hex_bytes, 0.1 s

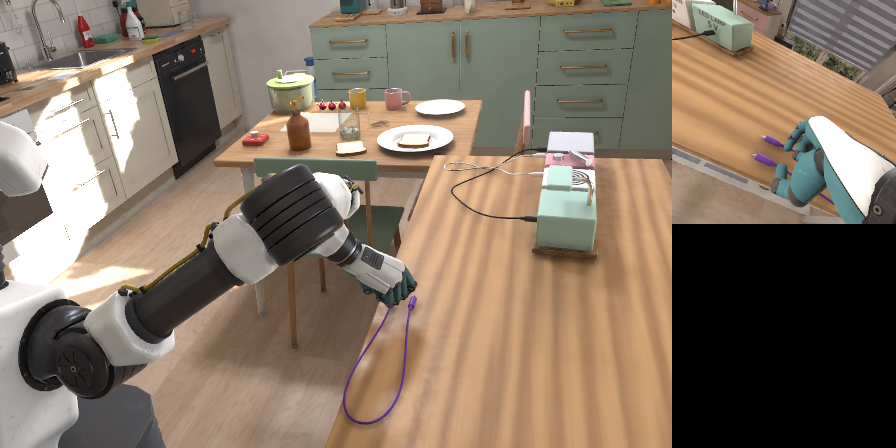R 39 643 879, 8 97 24, 95 0 -32, 10, tips 17 29 106, 18 65 107, 7 44 74, -10 40 66, -21 39 60. Base. Camera 1468, -5 47 88, 100 10 0

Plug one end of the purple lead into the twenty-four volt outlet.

8487F6855800800800E36800800800800800800800800800800800800800800800800800800
